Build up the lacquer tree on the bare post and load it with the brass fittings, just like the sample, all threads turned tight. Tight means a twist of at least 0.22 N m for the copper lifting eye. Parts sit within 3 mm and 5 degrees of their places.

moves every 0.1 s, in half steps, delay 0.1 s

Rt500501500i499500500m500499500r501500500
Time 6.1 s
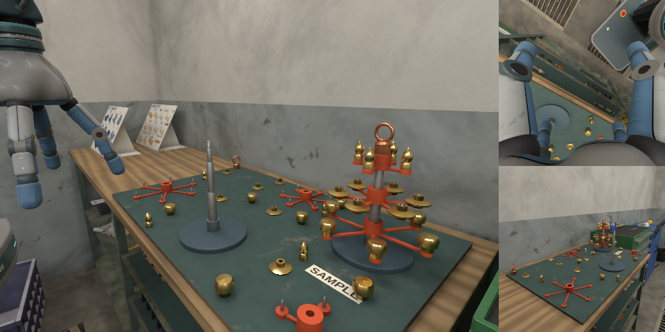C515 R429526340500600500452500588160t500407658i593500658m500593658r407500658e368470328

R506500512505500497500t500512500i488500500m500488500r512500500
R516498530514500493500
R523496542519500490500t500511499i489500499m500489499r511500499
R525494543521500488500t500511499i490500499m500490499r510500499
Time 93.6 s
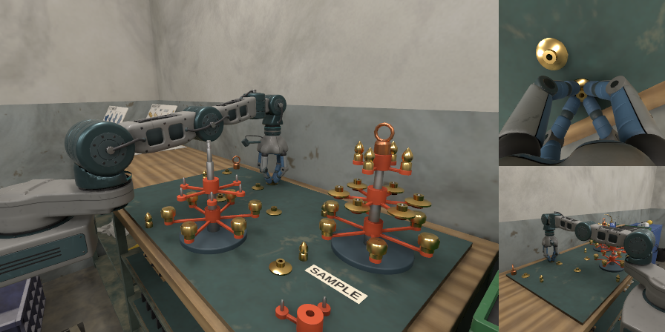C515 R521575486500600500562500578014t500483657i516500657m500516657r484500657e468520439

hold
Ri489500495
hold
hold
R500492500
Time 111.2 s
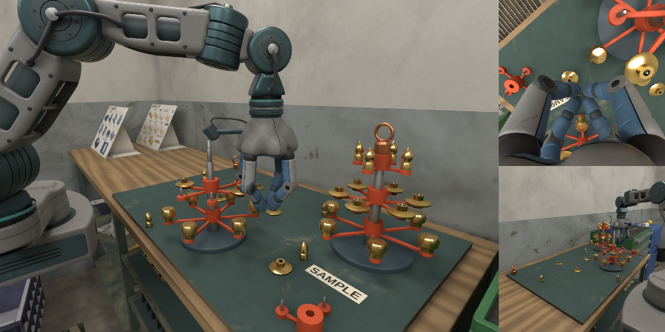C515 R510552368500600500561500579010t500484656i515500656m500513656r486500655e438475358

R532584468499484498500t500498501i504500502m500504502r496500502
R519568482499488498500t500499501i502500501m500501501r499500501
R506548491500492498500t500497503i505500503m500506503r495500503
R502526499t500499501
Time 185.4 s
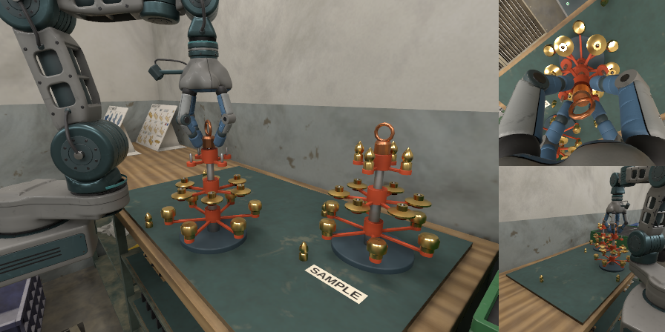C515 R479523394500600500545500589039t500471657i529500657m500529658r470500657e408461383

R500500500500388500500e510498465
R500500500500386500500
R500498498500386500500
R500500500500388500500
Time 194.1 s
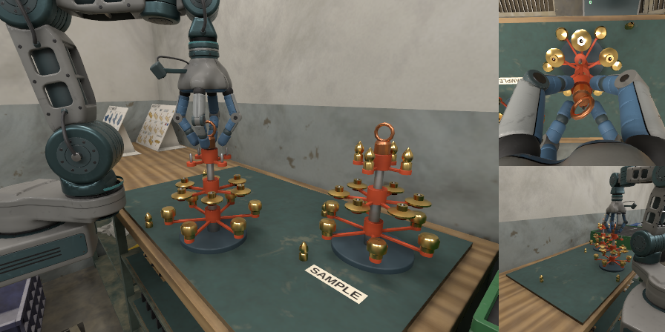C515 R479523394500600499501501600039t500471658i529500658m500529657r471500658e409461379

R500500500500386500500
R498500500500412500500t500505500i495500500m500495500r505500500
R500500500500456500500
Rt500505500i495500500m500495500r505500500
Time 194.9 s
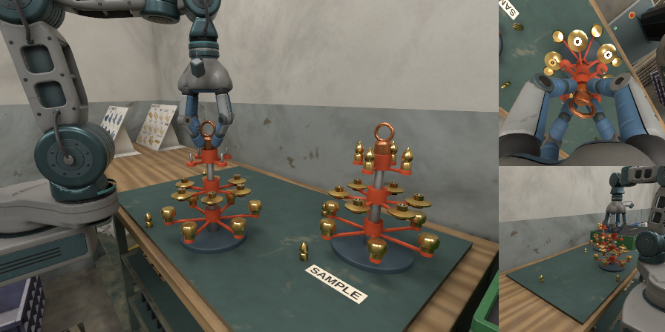C515 R479523394500600499427500569025t500479658i522500658m500522658r478500658e410461374

Rt500505497i492500496m500492496r508500496
R500500500t500514492i480500488m500479488r520500488
Rt500521487i468500479m500468480r532500479
R500498500500526500500t500522487i466500477m500466478r534500477
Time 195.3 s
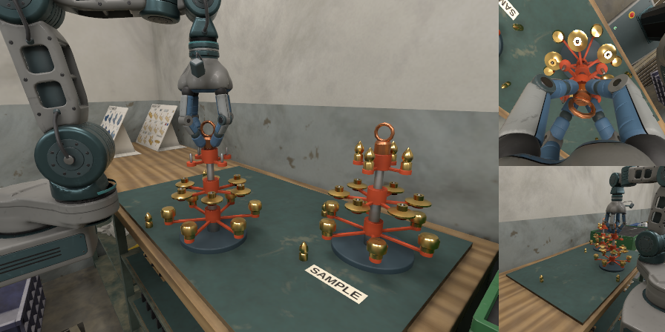C515 R479523394500600499428500569021t500481657i520500658m500520657r480500657e410461374

R500498500500570500500i467500478r533500478
R500498500500602500500
R500498500500614500500
R500498500500616500500e495502521
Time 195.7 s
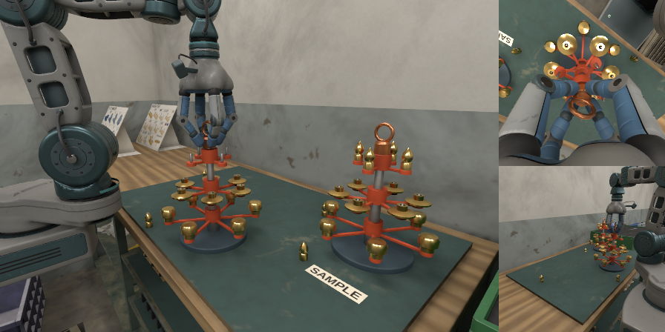C515 R479523394500600500474500597019t500481656i520500657m500520657r481500657e409461378

R500498500500614500500
R500498500500614500500
R500498502500614500500
R500498502500614500500
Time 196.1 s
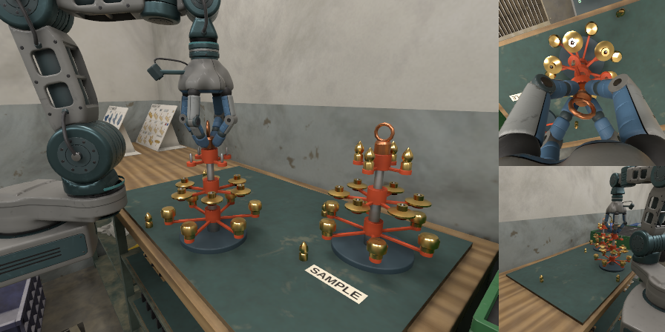C515 R479523394500600500546500589019t500481656i520500657m500520657r481500657e408461382

R500498500498614500500
R502498500498616500500
R502498500500614500500
R502498500500614500500
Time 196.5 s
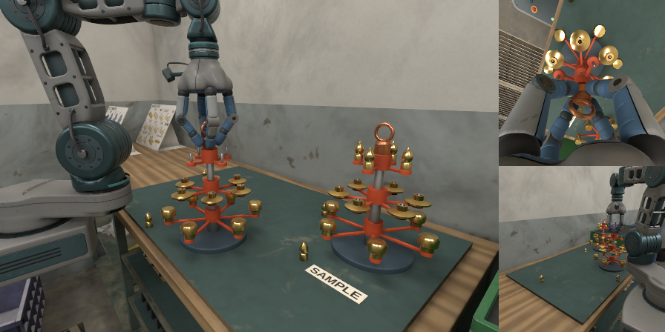C515 R479523394500600500597500523019t500481656i519500657m500520657r481500657e408462389

R502498500500614500500
R502498500500614498500
R502498500500614498500
R502498500500614500500
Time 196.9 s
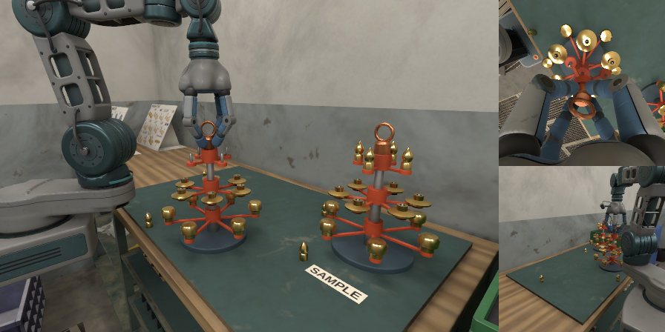C515 R479523394500600500582500443019t500481656i519500657m500520657r481500657e407461397

R502498500500614500500
R502498500498614500500
R502498500498614500500
R500498498500614500500
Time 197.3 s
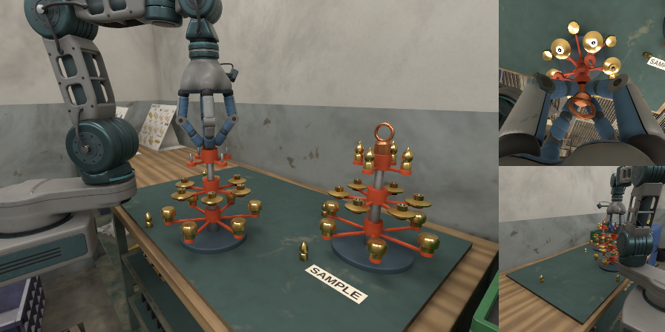C515 R479523394500600500500500400019t500481656i519500657m500520657r481500657e408461404

R500498498500614498500
R500498498500616498500
R500498500500616500500
R500498500500614500500
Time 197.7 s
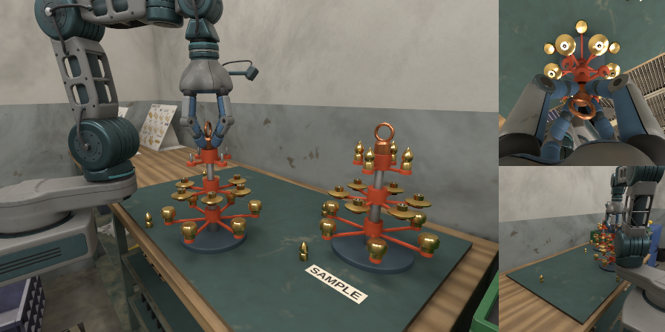C515 R479523394500600500425500434019t500481656i519500657m500520657r481500657e409461409

R500498500498614500500
R500498500498588500500
R500498500500544500500
hold
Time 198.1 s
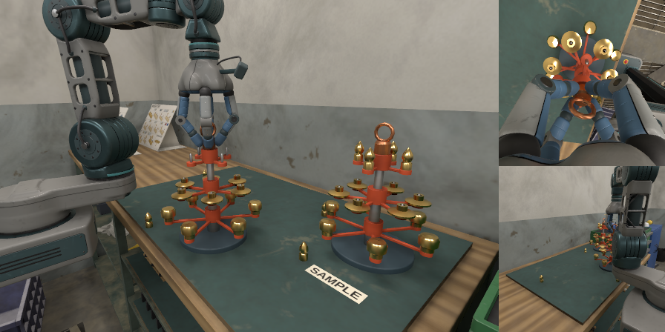C515 R479523394500600499400500495019t500481656i519500657m500520657r481500657e409460412

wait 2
Rt500511495i482500491m500482491r518500491
Rt500499500i499500500m500501500r499500500
Rt500498500i502500500m500502500r498500500
Rt500496500i504500500m500504500r496500500
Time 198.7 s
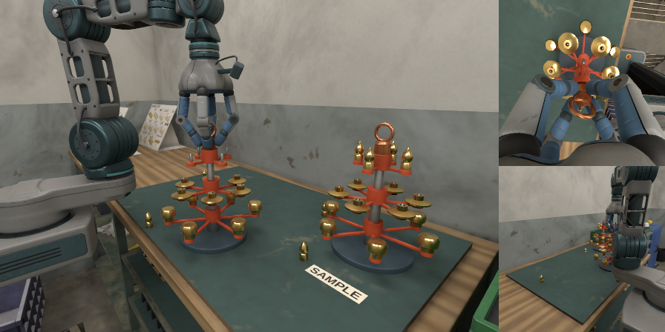C515 R479523394500600500400500500022t500480657i521500658m500521657r479500658e410460412

Rt500496499i504500499m500504499r496500499
Rt500497500
Rt500498500i502500500m500502500r497500500
Rt500498501i502500501
R500500500500474500500t500495501i504500501m500504501r496500501e496500489
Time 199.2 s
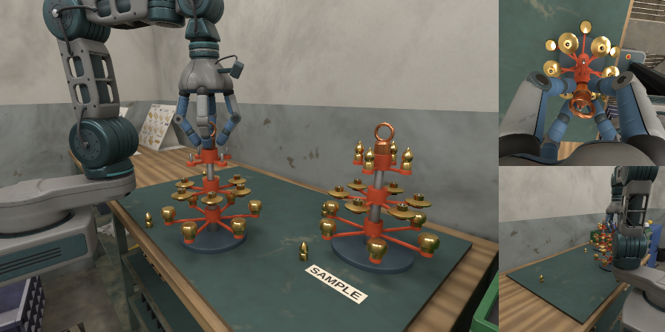C515 R479523394500600500400500500031t500475657i525500657m500526657r475500657e410460412

R500500500500430500500i504500500
R500500498500398500500r497500500
R500500500500388500500r498500500
R500498500500386500500
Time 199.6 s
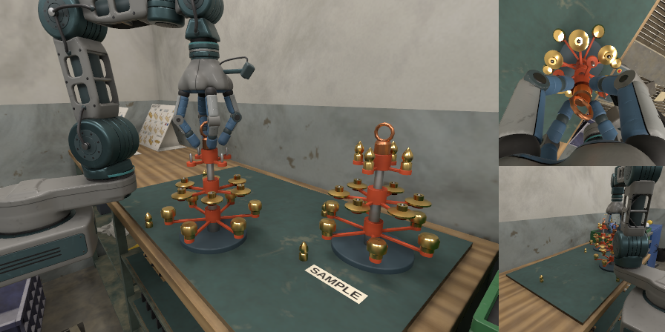C515 R479523394500600500409500458039t500471658i529500657m500529657r472500658e409460409

R498498500500386500500
R500500500500386502500
R500500500500386502500
R500500500500386500500e497504470
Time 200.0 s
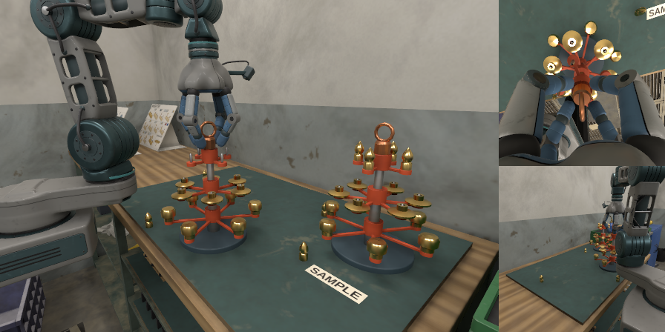C515 R479523394500600499472499404039t500471658i529500657m500529658r471500658e408461405

R500500500502388500500
R500500498502388500500
R500500498500386500500
R500500500500386500500
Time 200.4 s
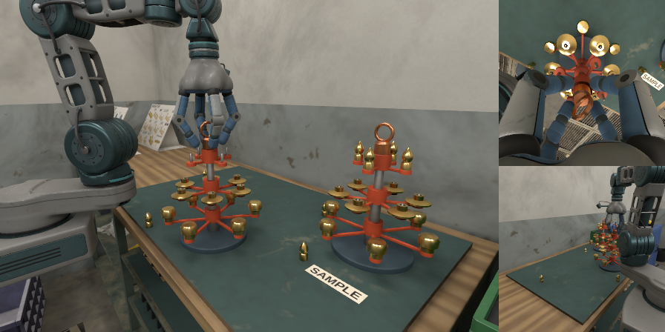C515 R479523394500600500562500421039t500471658i529500657m500529658r471500658e407462398

R500500500500386502500
R500500500500388502500
R500500500500388500500
R500500500500386500500
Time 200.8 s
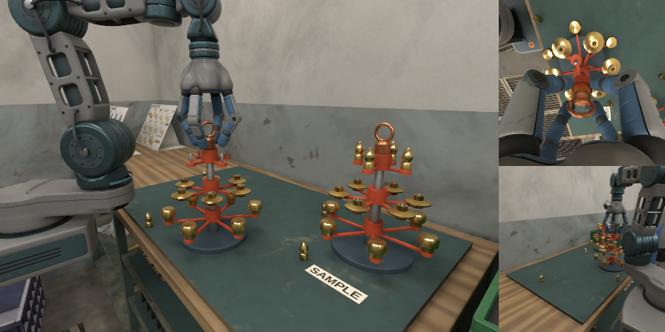C515 R479523394500600500600500494039t500471658i529500657m500529658r471500658e407462391

R500500500500386500500
R500500500500386500500
R500498500500386500500e505498462
R500498500500388502500
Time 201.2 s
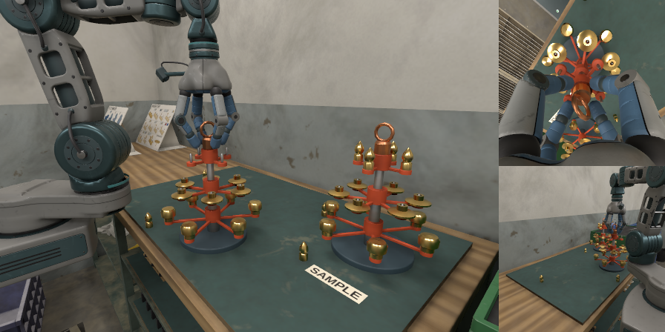C515 R479523394500600500570500571039t500471658i529500657m500529658r471500658e408461384

R500500500500388502500
R500500500500386500500
R500500500500386500500
R500500500500388500500
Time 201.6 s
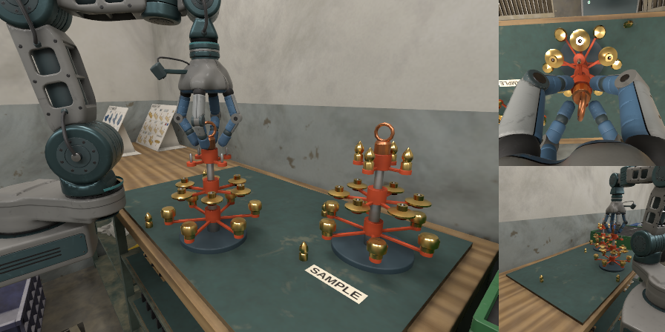C515 R479523394500600499504501600039t500471658i529500657m500529658r471500658e409461379

R500500500502388500500
R500500500502412500500t500505500i496500500m500495500r505500500
R500500500500456500500
Rt500505500i496500500m500495500r505500500
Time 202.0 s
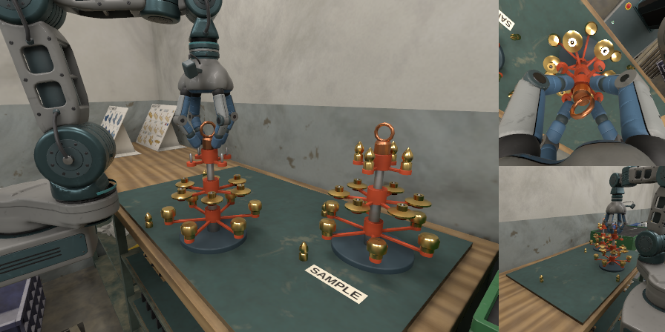C515 R479523394500600500431500572035t500473658i528500657m500527658r473500658e411461374

Rt500506500i495500500m500495500r505500500
Rt500505500m500495500r505500500
Rt500506500i495500500m500495500r505500500
Rt500500499i495500500m500497500r505500500
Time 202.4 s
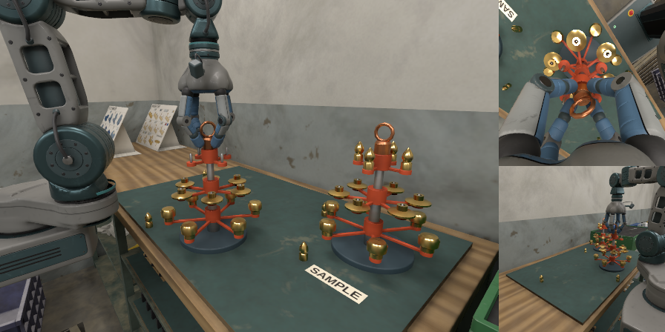C515 R479523394500600500430500571024t500479658i523500657m500522658r478500658e411461374

Rt500502499i499500500m500498499r501500499
R500500500t500511495i487500494m500485493r514500493
Rt500520490i475500485m500473484r526500484
Rt500524486i466500478m500465477r534500478
hold
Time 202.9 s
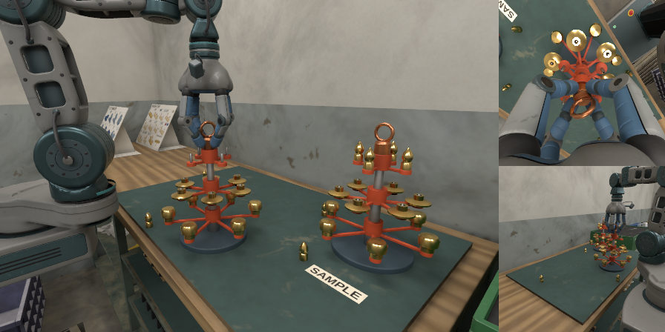C515 R479523394500600500430500571020t500481657i520500657m500520657r481500657e411461374

R498498500500524500500i468500479
R498498500500570500500
R500498500500602500500
R500498500500612500500
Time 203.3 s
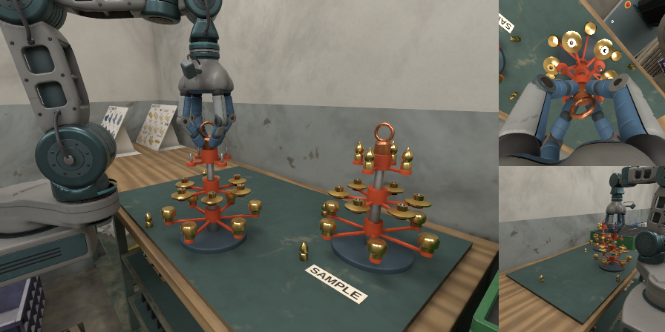C515 R479523394500600500448500585019t500481657i520500657m500520657r481500657e410461375

R500498500500612500500
R500498502498612500500
R500498502498614500500
R500498502500614500500
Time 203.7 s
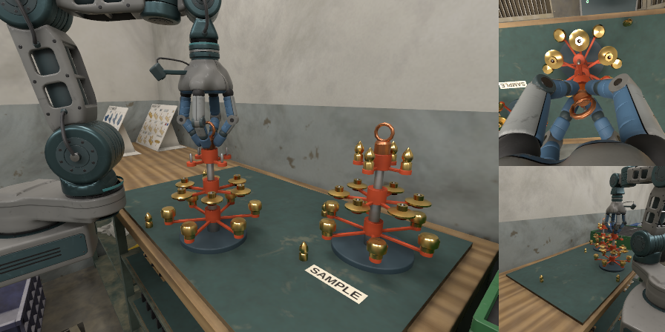C515 R479523394500600500538500593019t500481657i520500657m500519657r481500657e408461383

R500498502500612500500
R500498502500612500500
R500498502500612500500
R500498502500612500500
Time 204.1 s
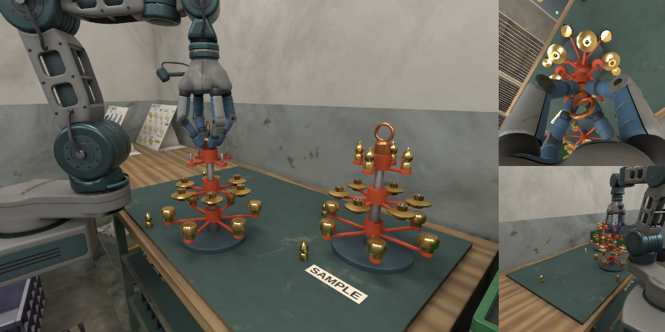C515 R479523394500600500590500543019t500481657i520500657m500519657r481500657e408461388

R500500502498612500500
R501500502498612500500e501500523
R502502500500614500500
R502504500500614500500
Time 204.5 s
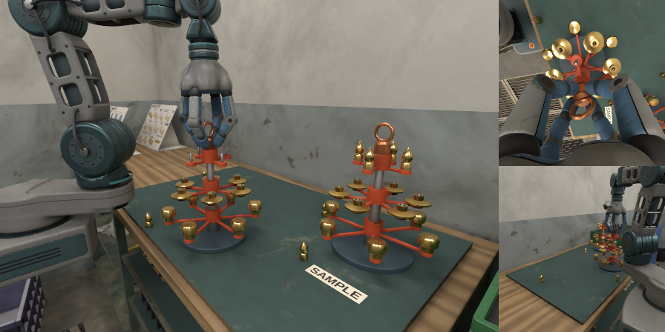C515 R479524394500600500588500453019t500481657i520500657m500519657r481500657e407461396

R502504500500612500500
R502506500500612500500
R502508500500612500500
R502506500500614500500
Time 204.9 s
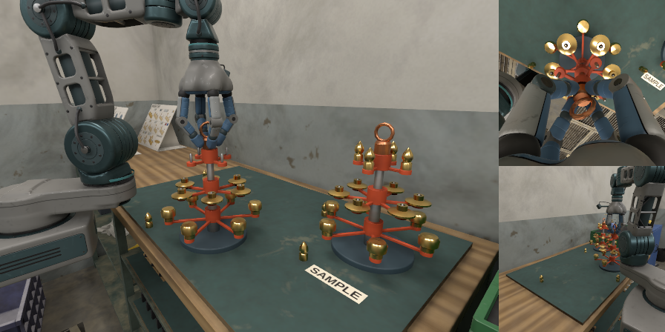C515 R479524394500600500524500403019t500481657i520500657m500520657r481500657e408461402

R502506500500590500500
R502506500500546500500
hold
hold
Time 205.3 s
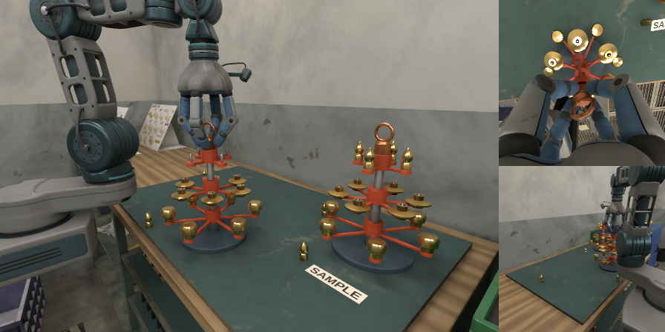C515 R479524394500600500474500403019t500481657i520500657m500520657r481500657e408461405

R502506500500540500500
R500506500500572500500
R500506500500556500500
hold
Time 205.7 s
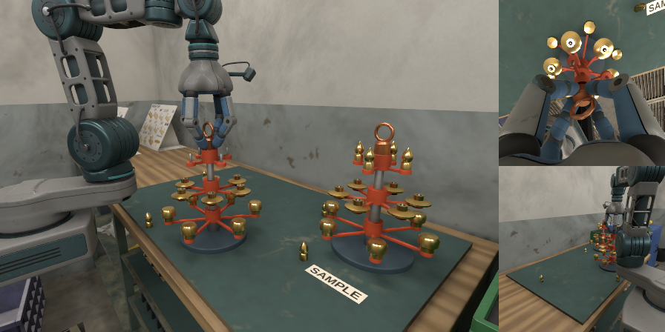C515 R479524394500600500450500413019t500481657i520500657m500520657r481500657e408461407

hold
hold
R500506498500524502500
R500506498500540502500t500522488i468500478m500466477
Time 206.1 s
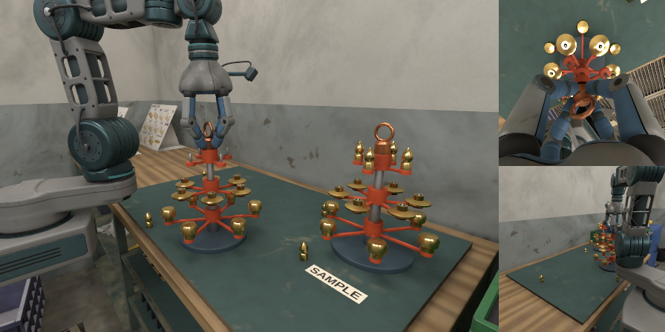C515 R479524394500600500443500418019t500481657i520500657m500520657r481500657e408461407

R500506500500532500500
hold
hold
hold
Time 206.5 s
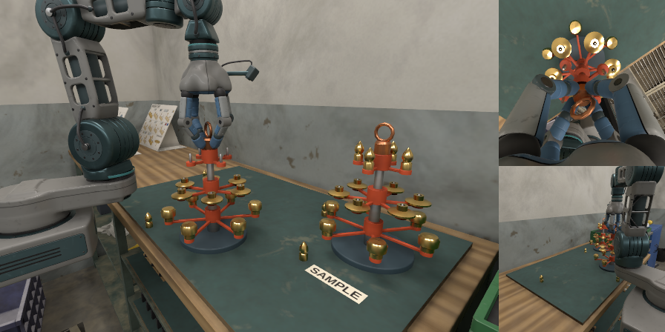C515 R479524394500600500429500430019t500481657i520500657m500520657r481500657e408461409

Rt500511495i482500491m500481490r517500491
Rt500499500i501500500m500499500r501500500
Rt500498500i502500500m500502500r498500500
Rt500496500i504500500m500504500r496500500
Rt500490500i510500500m500510500r489500500
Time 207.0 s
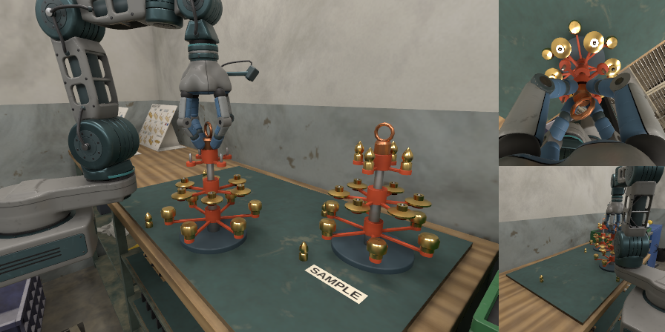C515 R479524394500600500428500430024t500479657i523500657m500522658r479500657e408461409

Rt500488500i511500500m500511499r488500500
Rt500493500i506500500m500507500r492500500
Rr497500500
R500494500t500494500i507500500m500507500r493500500
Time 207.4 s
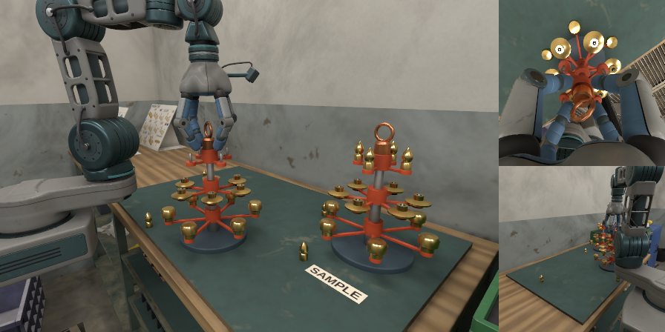C515 R479524394500600500428500431044t500468657i532500657m500532657r468500657e408461409

R500482500
R500474502
R501474504500498498500t500498500
R499482520500494498500t500511500i489500500m500489500r511500500
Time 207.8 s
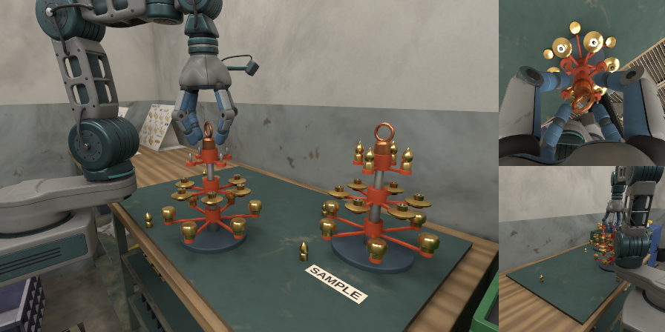C515 R479520395500600500428500431056t500462657i538500657m500538657r462500657e408461408

R497492547501494496500t500506499i491500498m500491498r509500498
R495502577503496495500t500503500i497500500m500497500r503500500
R494512597503498495500t500504500i496500500m500496500r504500500
R494518605503498497500t500504501i498500501
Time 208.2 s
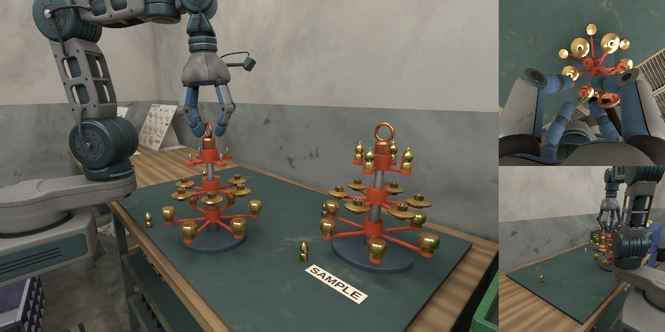C515 R479519407504600501431503428043t500468657i531500657m500531657r469500657e405461410

R495524610503500497500t500505500i497500500
R497524610503500497500t500504498i494500498m500494498r506500498
R500524609503500497500t500513494i481500492m500481492r519500492
R508526607503502497500t500503499i496500499m500496499r504500499
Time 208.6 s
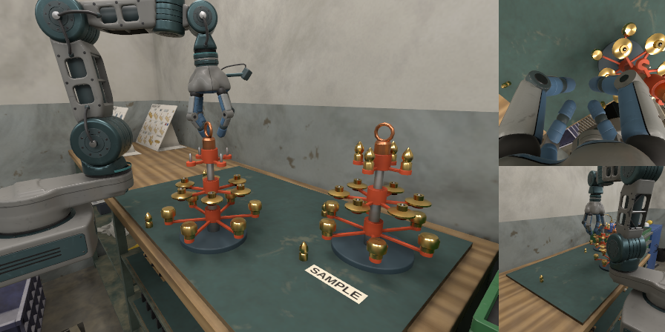C515 R478525433506600502431506428025t500477655i523500655m500522655r478500655e404460416

R517530604503502497500t500505499i492500497m500492497r508500497
R531532587503500495500t500493504i509500505m500510505r490500505
R549534565503498495500r491500504
R567534530503498495500t500494502
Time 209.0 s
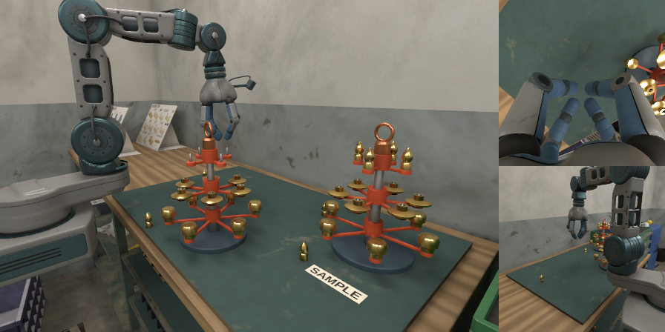C515 R484531452509600503431508428028t500476657i523500656m500523656r477500656e412460422

R584532491503498495500m500504501
R591526459503496497500i501500500r499500500
R592522439503496497500
R590520430501496496500
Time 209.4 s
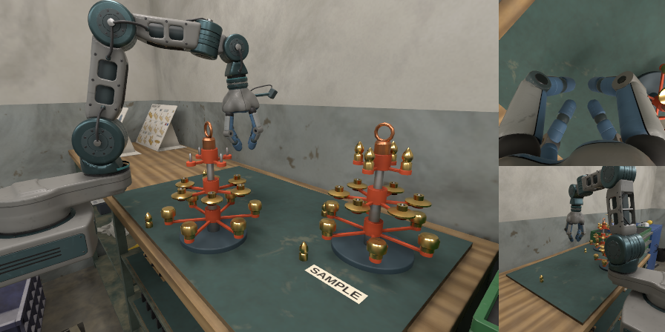C515 R502537447510599505433511427034t500473657i526500658m500526657r474500657e427463422

R588522430501496496500
R588524432501494496500
R589528436499492496500
R590532441499492498500
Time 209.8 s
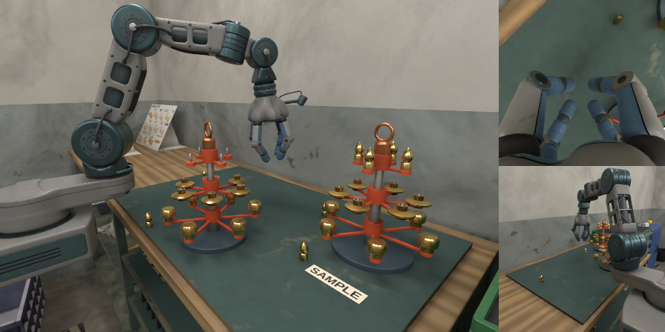C515 R521543432512599505436512424034t500473657i526500657m500527657r474500657e443467417

R590536447499490498500
R589542451499488496500
R589548459497484495500
R579554467497484495500
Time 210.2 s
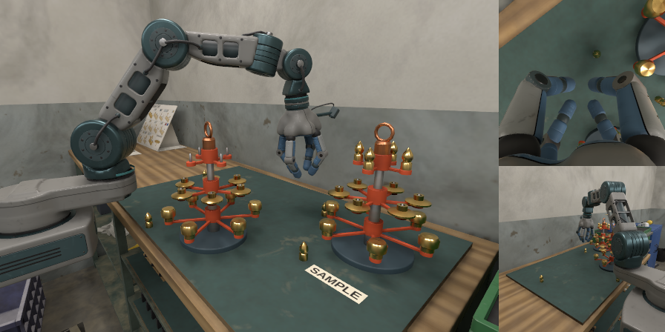C515 R538550423513599505442512419034t500473657i526500657m500527657r474500657e457474412

R565560476497484493500
R543552483497486493500
R520538492497490493500
R506524499499494496500
